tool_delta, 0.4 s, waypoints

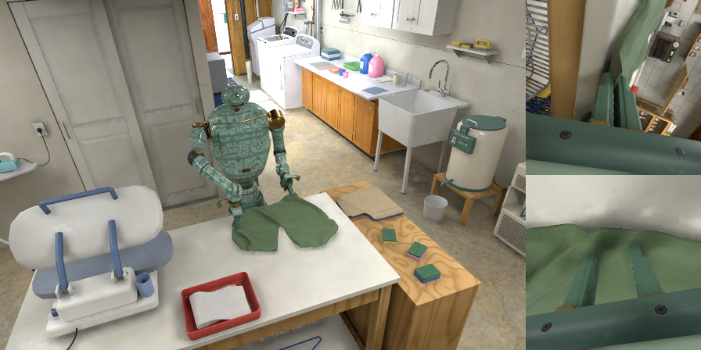R -224 1145 1423, 1 100 -8, -23 8 97, 35. L 86 1140 1663, 21 33 -92, 10 -94 -32, 3. Base. Camera 1162, -4 51 86, 100 8 0

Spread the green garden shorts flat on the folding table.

R500499504 L500500500500500500497 B500500500
